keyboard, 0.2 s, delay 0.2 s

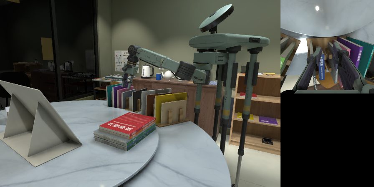R -93 203 1221, -24 96 15, -83 -28 49, 28. Base. Camera 379, 0 21 98, 100 -1 0

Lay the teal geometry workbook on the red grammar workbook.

> a21 r4 w43 k2 l4
